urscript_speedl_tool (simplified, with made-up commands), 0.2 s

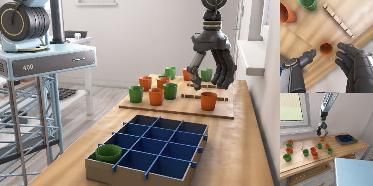R 236 248 937, 2 100 1, 92 -2 38, 65, tips 0 -45 176, 30 43 178, 0 43 178, -30 43 178. Camera 356, 0 29 96, 100 0 0

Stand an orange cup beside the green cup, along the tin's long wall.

speedl(in_tool([0.000, -0.001, 0.068, 0.00, 0.00, 0.00]), a=5)
rq_move(146)
set_thumb([0.000, 0.000, 0.000])
set_index([0.000, 0.000, 0.000])
set_middle([0.000, 0.000, 0.000])
set_ring([0.000, 0.000, 0.000])
